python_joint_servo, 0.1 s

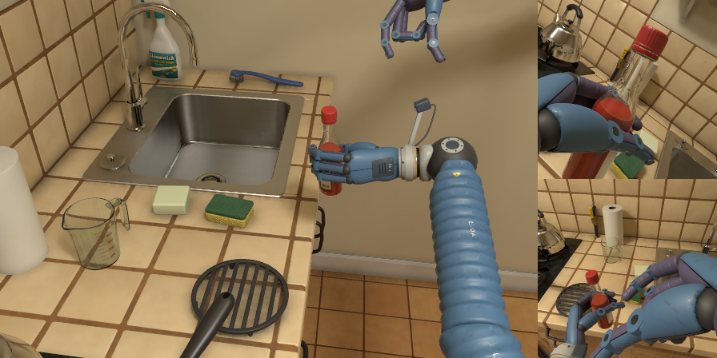R joints -10 111 27 114 -65 42 -123, 634 -374 397, 8 66 -75, 98 -17 -4, 46, tips 15 -1 143, 15 84 142, 7 35 80, -9 31 70. L joints 72 -1 -77 93 -11 -89 155, 782 -327 215, 75 -62 -24, -65 -76 -7, 15, tips 14 -28 146, 22 -63 140, 5 -52 141, -11 -58 137. Torso joints 386. Camera 754 532 747, 13 -81 -58, -99 -15 0
right.servo_j([-0.182, 1.940, 0.476, 1.991, -1.131, 0.740, -2.148])
right.gripper.move(0.046)
right.move_thumb(0.015, -0.001, 0.143)
right.move_index(0.015, 0.084, 0.142)
right.move_middle(0.007, 0.035, 0.080)
right.move_ring(-0.009, 0.031, 0.070)
left.servo_j([1.252, -0.015, -1.337, 1.616, -0.187, -1.549, 2.702])
left.gripper.move(0.015)
left.move_thumb(0.014, -0.028, 0.146)
left.move_index(0.022, -0.063, 0.140)
left.move_middle(0.005, -0.052, 0.141)
left.move_ring(-0.011, -0.058, 0.137)
torso.move(0.386)

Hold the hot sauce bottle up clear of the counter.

right.servo_j([-0.185, 1.894, 0.469, 2.008, -1.123, 0.683, -2.101])
right.move_thumb(0.015, -0.002, 0.143)
left.servo_j([1.271, -0.027, -1.355, 1.702, -0.151, -1.619, 2.727])
left.gripper.move(0.000)
left.move_thumb(0.017, -0.060, 0.141)
left.move_index(0.021, -0.046, 0.135)
left.move_middle(0.005, -0.042, 0.137)
left.move_ring(-0.010, -0.052, 0.135)
